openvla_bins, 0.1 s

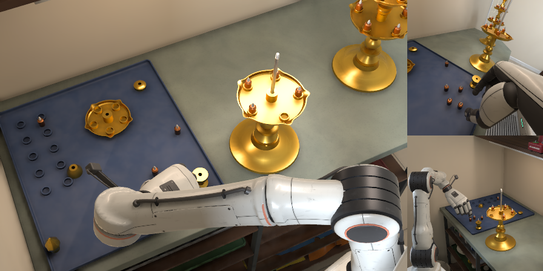R -86 138 1252, -13 32 94, 80 -52 29, 22, tips 21 36 176, 22 97 178, 9 62 106, -14 57 94, -30 55 84. Base. Camera 1182, -1 -57 -82

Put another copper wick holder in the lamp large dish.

126 127 131 128 128 128 41 128 128 128 128 128 128 128 128 128 128 128 128 128 128 128 128 128 128
